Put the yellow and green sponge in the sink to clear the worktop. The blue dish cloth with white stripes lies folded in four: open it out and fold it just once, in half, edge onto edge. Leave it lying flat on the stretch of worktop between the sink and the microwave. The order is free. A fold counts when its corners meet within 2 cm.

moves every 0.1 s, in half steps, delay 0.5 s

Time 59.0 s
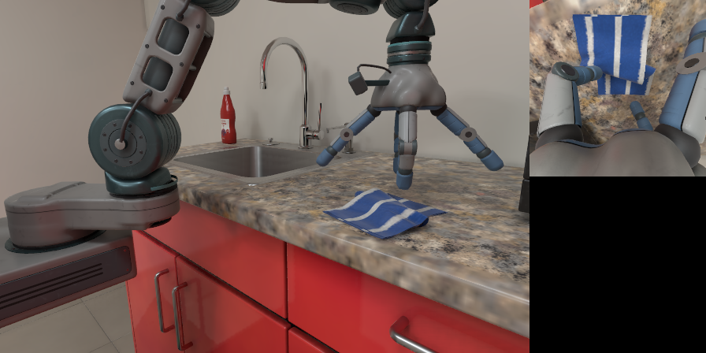C512 R554526382500600499527500596075t500453657i624500638m500547657r376500638e483453386

R510500511502462498500
R509502509500464500500
R509502509500466500500
R509500509500468500500
R507500507500476500500
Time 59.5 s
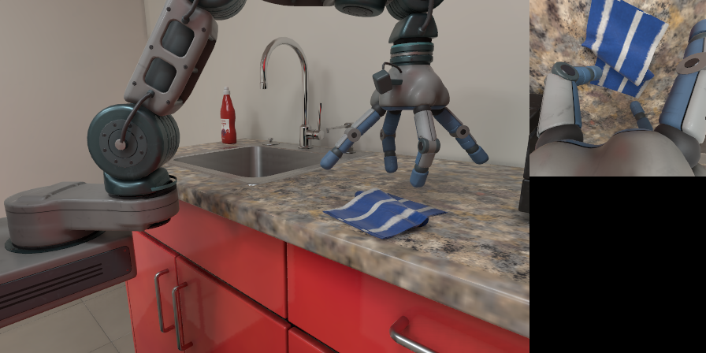C512 R556526385499600500493500600075t500453657i624500638m500547657r376500638e485454386

R505502505500484500500
R502500502
hold
hold
hold
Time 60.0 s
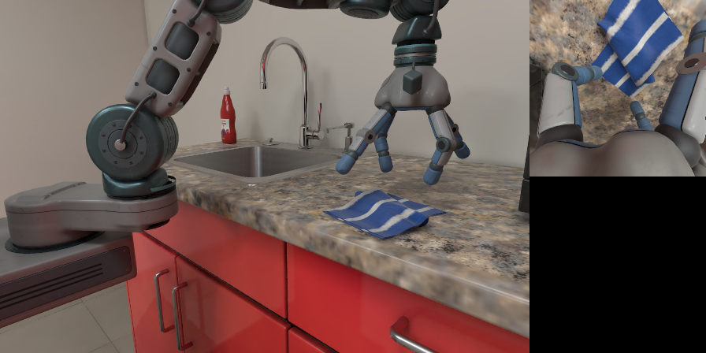C512 R559526388500600500460500592075t500453657i624500638m500547657r376500638e487456386

Rt500498500m500503500
hold
Rt500498500m500502500
hold
hold
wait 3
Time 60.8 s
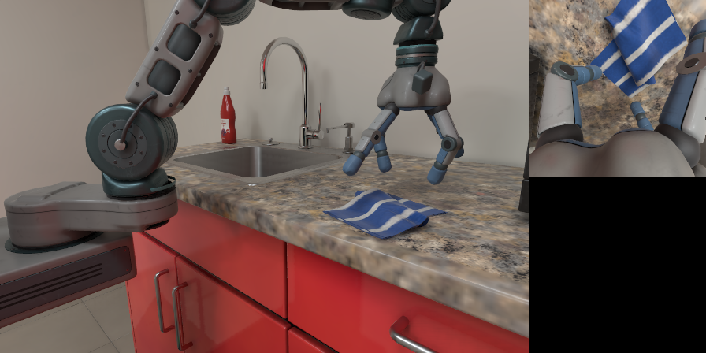C512 R560526389500600500454500589078t500451657i624500638m500549657r376500638e488456387

hold
R500514500
R500530500
R500544500
R500550502
R500542502
R500526500
R491512497500498498500
R481506493500496500500
R463506485500494502500
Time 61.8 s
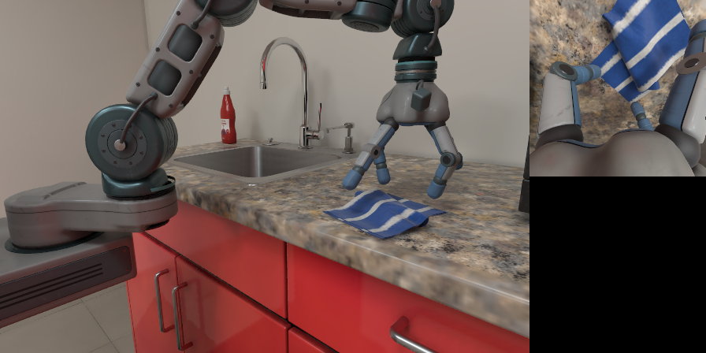C512 R560533389500600500454500589079t500451657i624500638m500549657r376500638e488457386

R446506480500490502500
R431506474500488500500
R421506472500486502500
R416506471498486502500
R416506471498486502500
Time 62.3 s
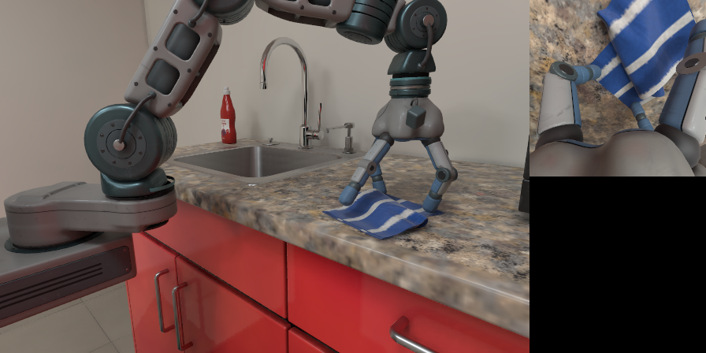C512 R557537388500600500452500588079t500451657i624500638m500549657r376500638e488456386

R416506471500486502500
R418506470500486502500
R425506473498486502500
R436506478498488502500e447494482
R453506485
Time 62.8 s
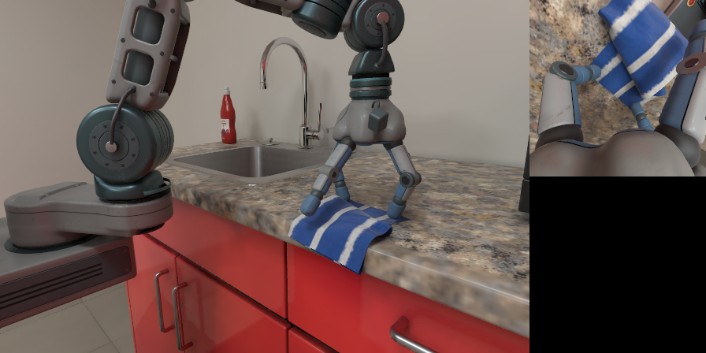C512 R539537381501600500442501582078t500451657i624500638m500548657r376500638e472448381

R470506489500496502500
R485506496
R494506499498498502500
hold
hold
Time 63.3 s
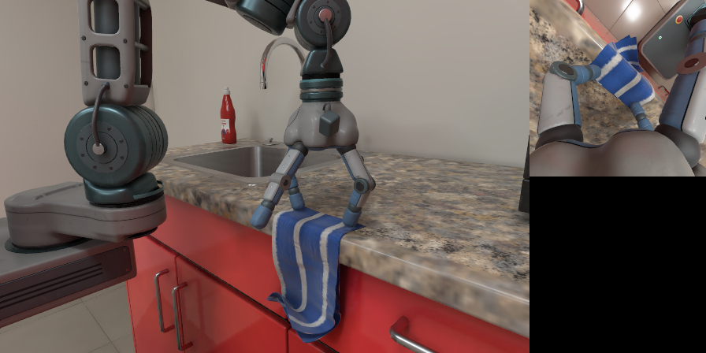C512 R520537374501600500434501575078t500451657i624500638m500548656r376500638e454445377

R498506498
hold
hold
hold
hold
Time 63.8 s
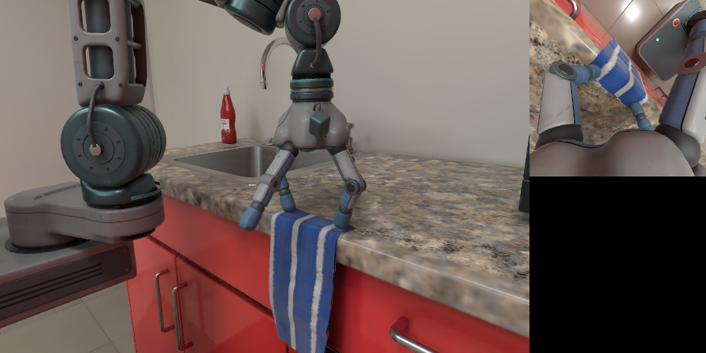C512 R518537373501600500432501574078t500450657i624500638m500548656r376500638e451445376

hold
R507506507
R517506516
R533506531
R550506545
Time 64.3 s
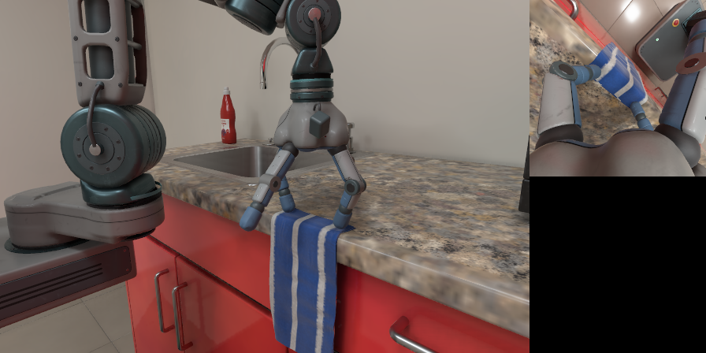C512 R518537373501600500432500574078t500450657i624500638m500548656r376500638e451445376

R561506555
R568506562
R571506564
R573506566
R573506566
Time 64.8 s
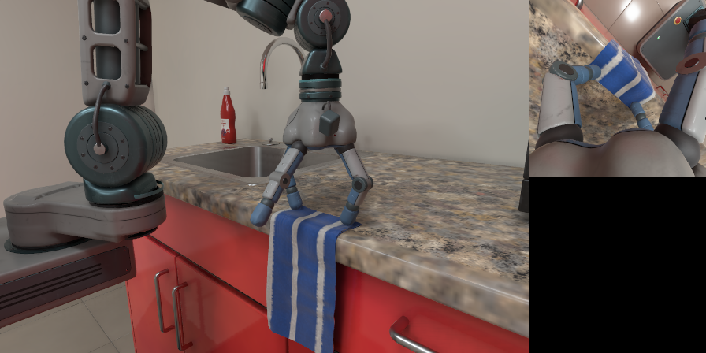C512 R522537377500600500433500574078t500451657i624500638m500548657r376500638e454445377

R571506564
R571506564
R571506564
R566506561
R557506552
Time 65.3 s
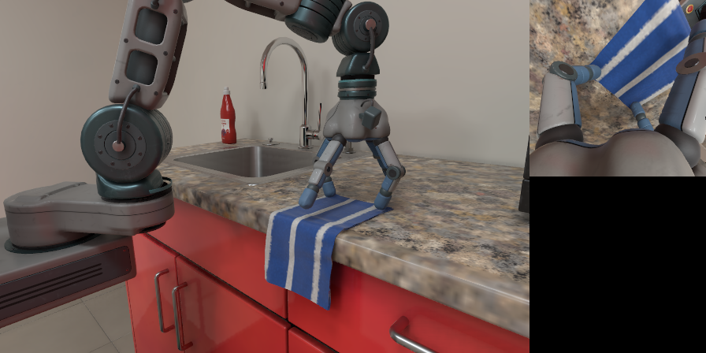C512 R540537393500600500432500574079t500451657i624500638m500548657r376500638e471448385

R540506538
R526504524
R514492512
R507478505
R502466502
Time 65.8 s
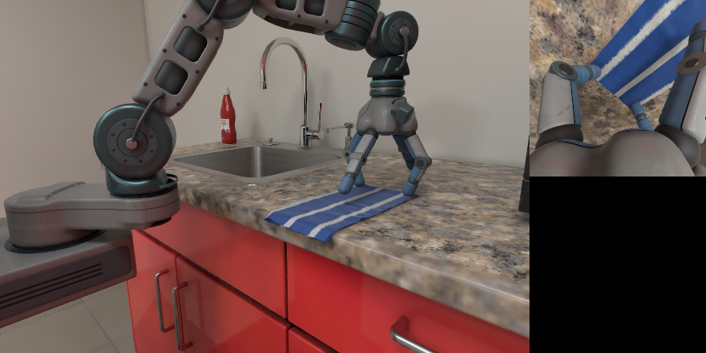C512 R557537409500600499433500574079t500451657i624500638m500548657r376500638e487456395

R500462500
R500474500
hold
R500500500
R500500500
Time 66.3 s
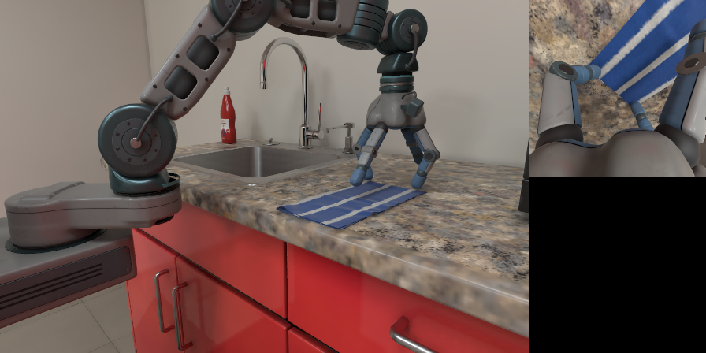C512 R562535414500600500432500574080t500450657i624500638m500549657r376500638e492460399

hold
R500500500
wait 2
R500502498500506500500
R499502494500514500500
R498500490500524500500
R498500488500530500500
R500500486500534500500
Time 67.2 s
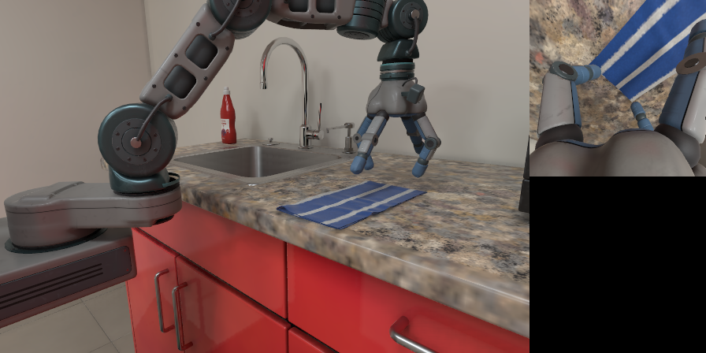C512 R562530414500600500432500574080t500450657i624500638m500549657r376500638e492459399

R500502486500536500500
R500502486500536500500
R498500486500536500500
R498500486500536500500
R498500484500536500500
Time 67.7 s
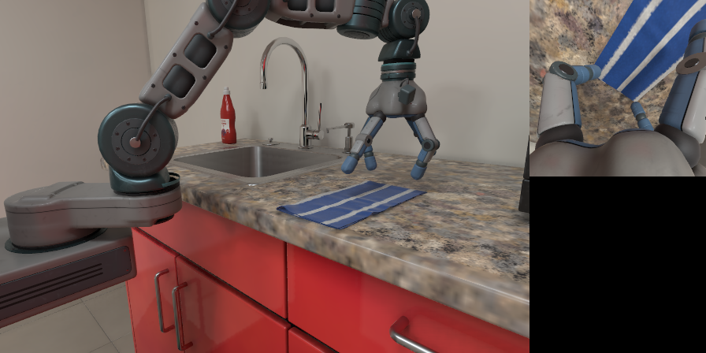C512 R562530412500600500448500585080t500450657i624500638m500549657r376500638e491459399

R500500484500536500500
R500500484500536500500
R500502486500536500500
R498502486500536500500
R498502486500536500500
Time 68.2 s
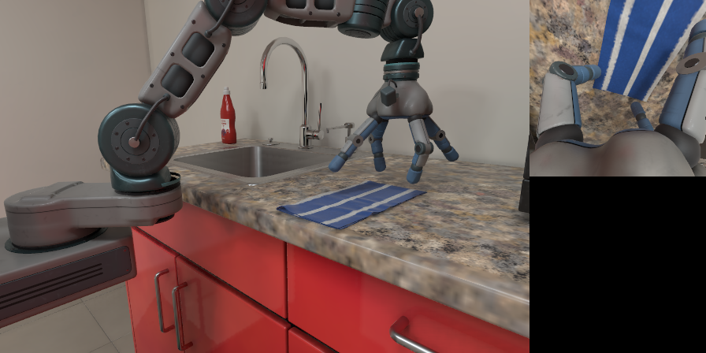C512 R562531408500600500479500598080t500450657i624500638m500549657r376500638e491458398

R498500486500536500500
R500500486500536500500
R500500486500536500500
R500502484500536500500
R500502484500536500500
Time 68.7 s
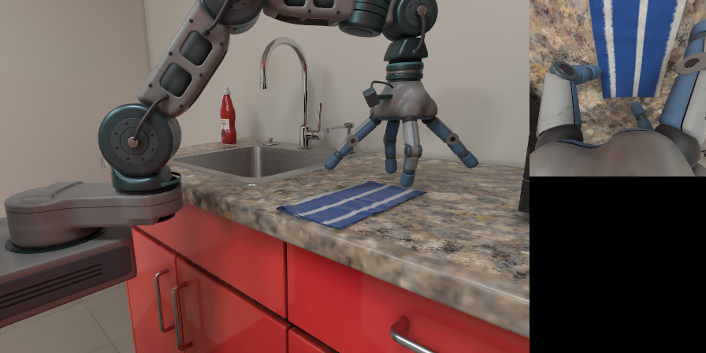C512 R562531404500600500513500599080t500450657i624500638m500549657r376500638e490458397

R498502486500536500500
R498502488500536500500
R498502490500536500500
R500506490500534500500
R498518490500524500500
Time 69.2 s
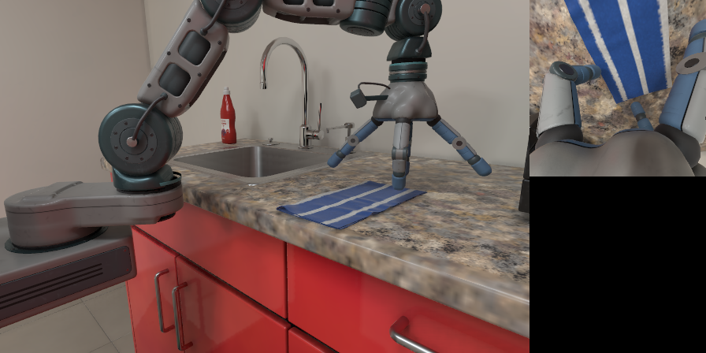C512 R561531400500600500546500589080t500450657i624500638m500549657r376500638e490457396

R498530490500514500500
R501530492500506500500
R499526496
R498514498
R498510498
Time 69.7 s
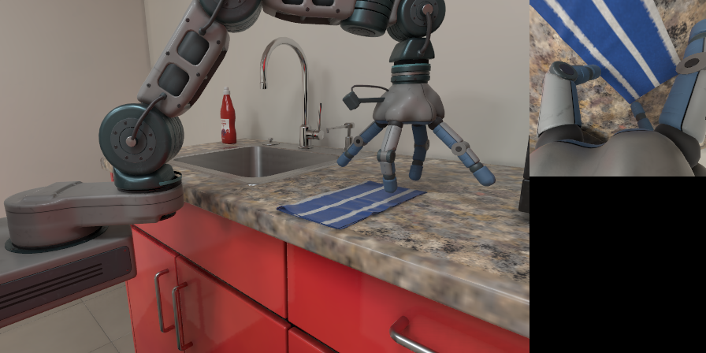C512 R561533397500600500572500569080t500450657i624500638m500549657r376500638e490457396

R498510498
R495510497
R495510497
R495510497
R495510495
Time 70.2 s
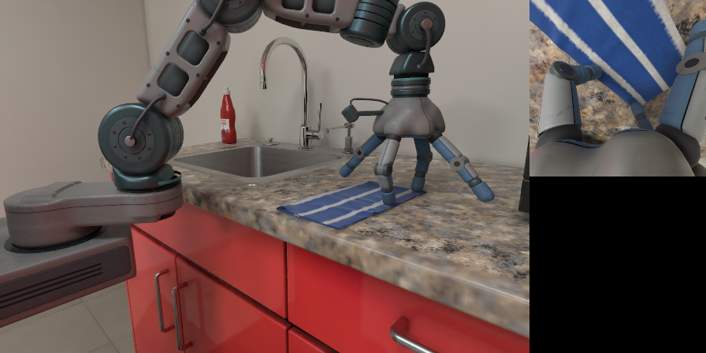C512 R561537395500600500575500566079t500451657i624500638m500550657r376500638e490458395

R493510495
hold
R495510497
R495510495
R493510495
R493510495
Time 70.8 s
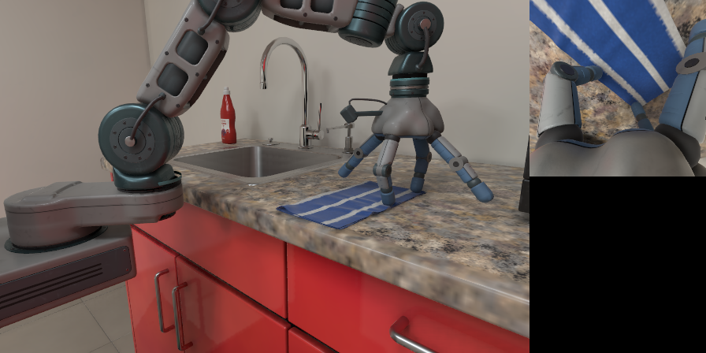C512 R560537395500600500575500566079t500453657i624500638m500551657r376500638e490457395

R495510495
R495510495
R495510495
R495510495
R495510495
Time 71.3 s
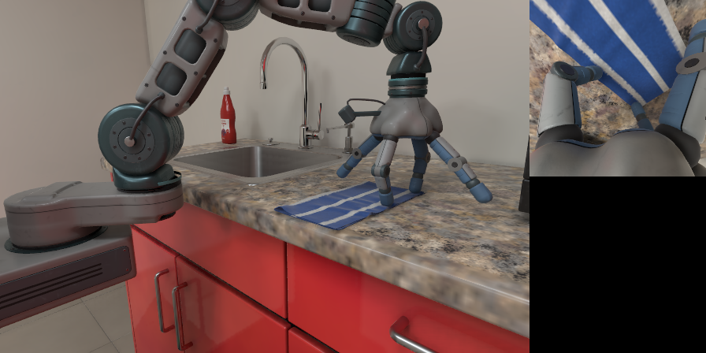C512 R559537394500600500575500566078t500453657i624500638m500551657r376500638e489457394

R493510495
hold
R495510497
R495510495
R495510495
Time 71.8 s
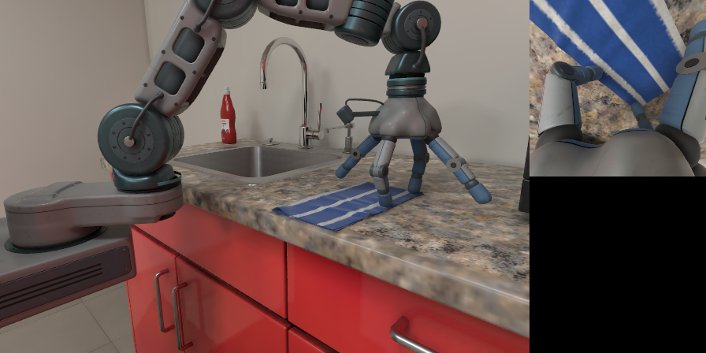C512 R558537393500600500575500566078t500453657i624500638m500551657r376500638e488456394

R495510495
R495510497
R493510495
hold
R495510495
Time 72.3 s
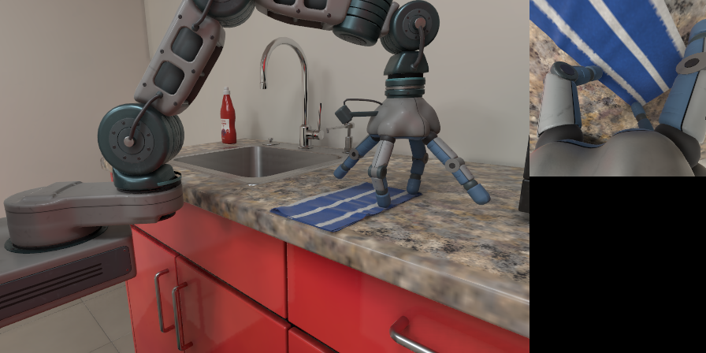C512 R558537392500600500575500566078t500453657i624500638m500551657r376500638e487456394

R495510495
R495510495
R495510497
R495510497
R493510495
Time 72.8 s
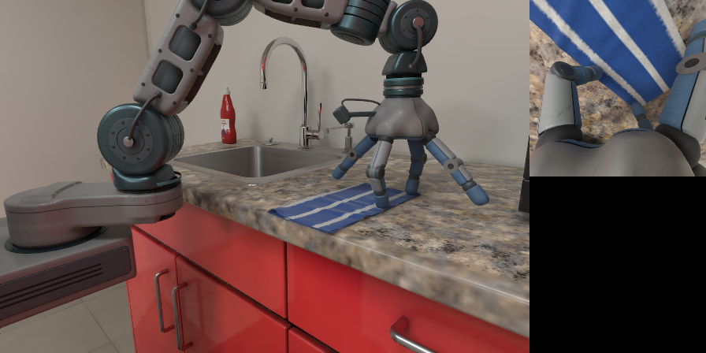C512 R557537391500600500575500566078t500453657i624500638m500551657r376500638e486455393

R493510495
R495510495
R495510497
hold
hold
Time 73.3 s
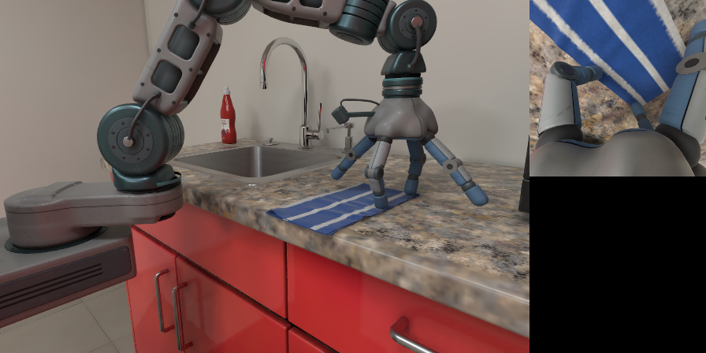C512 R556537391500600500575500566078t500453657i624500638m500551657r376500638e486455393

R498510498
hold
R498508498
R498498498
R492486499
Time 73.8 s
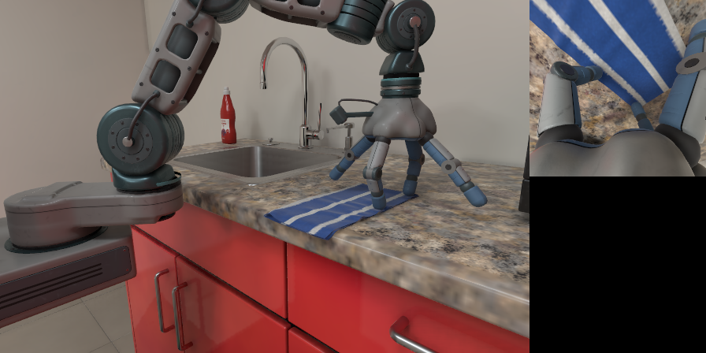C512 R555537390500600500575500566078t500453657i624500638m500551657r376500638e485454393

R469482507
R440484515500502500500
R422492520
R434498516500502500500
R467500507
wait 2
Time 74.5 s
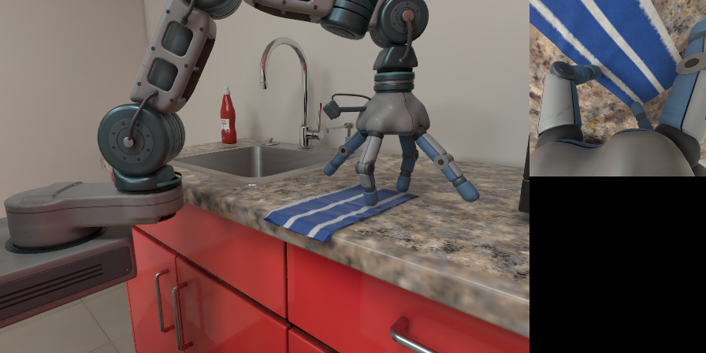C512 R550535391500600500575500566080t500451657i624500638m500550657r376500638e482452393

R463502510
R430506521500502500500
R439510522
R468514515
R485510510
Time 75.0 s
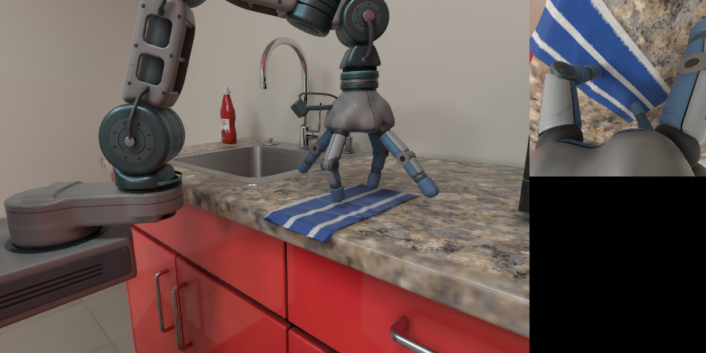C512 R540534393500600500576500565080t500451657i624500638m500550657r376500638e470447395

R488502514500500502500
R488500514
R492502513
R490500512
R488500514
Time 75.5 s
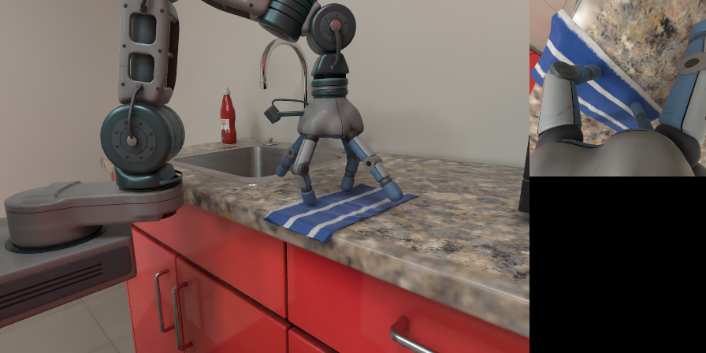C512 R528537397501600500577500564080t500451657i624500638m500550657r376500638e461445397

R490500514
R490500514
R490500514
R488500512
R490500512
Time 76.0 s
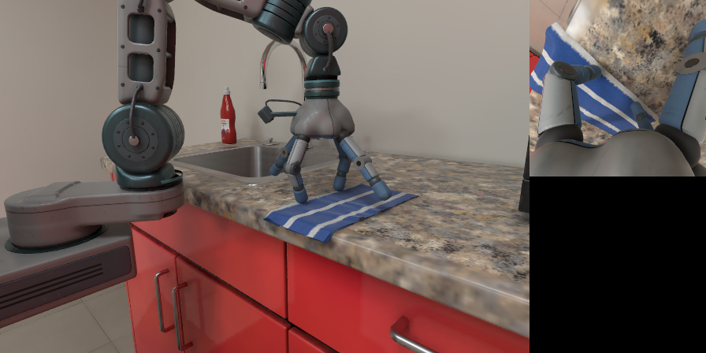C512 R525537400500600500577500564080t500451657i624500638m500550657r376500638e458445398

R493500509
R497500507
R498500502
hold
hold
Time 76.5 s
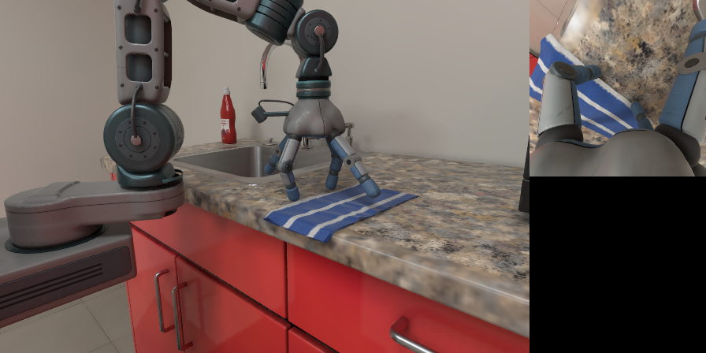C512 R522537404500600500576500564080t500451657i624500638m500550657r376500638e456445399

R505490495
R512484486
R529488465
R546496446
R558500432
R558500430
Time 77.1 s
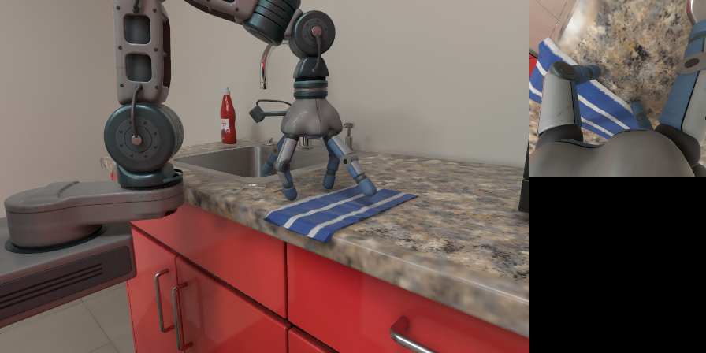C512 R521537405500600500576500564080t500451657i624500638m500550657r376500638e455445400

R553500437
R547502448
R528510469
R508516489
R495510505
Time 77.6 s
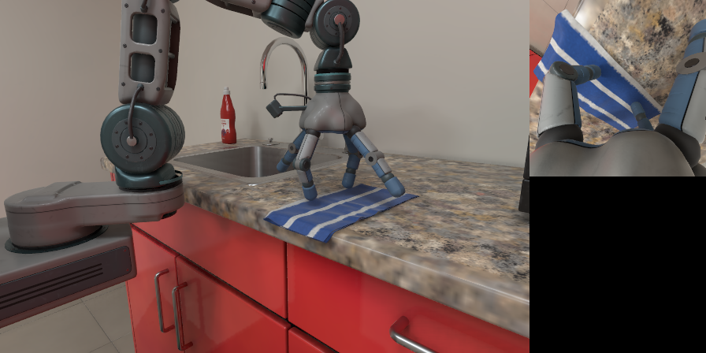C512 R531535395499600500576500565080t500451657i624500638m500550657r376500638e463446396

R490504514
R488500516
R486500516
R486500516
R486500516
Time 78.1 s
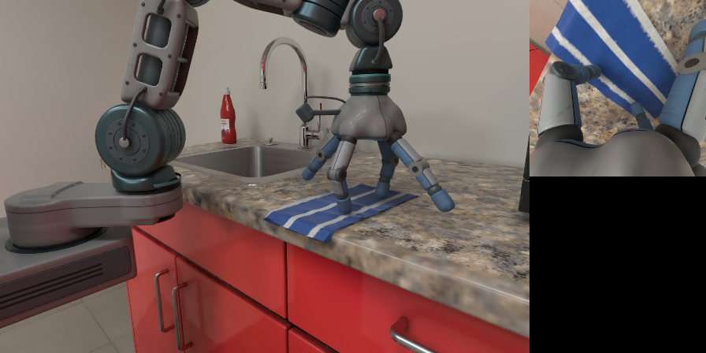C512 R540537384499600500576500564080t500451657i624500638m500550657r376500638e473448391

R486500516
R486500516
R486502516
R488502516
R488500516
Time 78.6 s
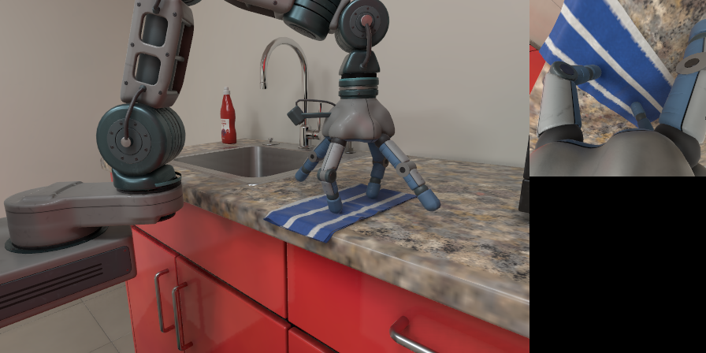C512 R537537387500600500577500564080t500451657i624500638m500550657r376500638e469447392

R486500516
R486500516
R486500516
R486500516
R488500516
